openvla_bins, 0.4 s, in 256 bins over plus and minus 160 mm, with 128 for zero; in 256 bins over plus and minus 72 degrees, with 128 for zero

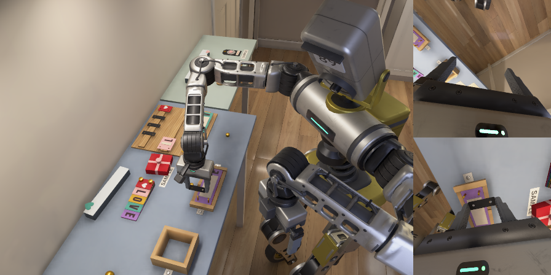R -31 165 1120, 5 72 69, -96 -17 24, 58. L 163 207 767, 5 73 69, 40 61 -68, 110. Base. Camera 952, -5 -73 -68

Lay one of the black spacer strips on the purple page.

142 145 123 128 128 128 122 128 128 128 128 128 128 255 128 128 128
